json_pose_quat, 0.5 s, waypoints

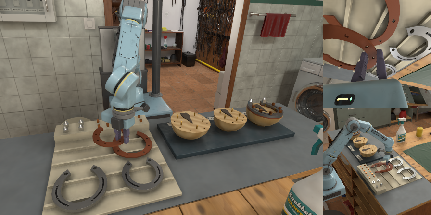R 574 -115 85, 0 -1 -100, 74 68 0, 22. Base. Camera 1159 -196 486, -85 30 -44, 31 95 3
{"arm": {"position": [0.574, -0.115, 0.085], "rotation": [0.002, 0.403, 0.915, -0.003], "gripper": 0.022}, "base": [0.000, 0.000, 0.000]}

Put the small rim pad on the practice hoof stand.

{"arm": {"position": [0.577, 0.077, 0.127], "rotation": [0.001, 0.403, 0.915, -0.003], "gripper": 0.000}}
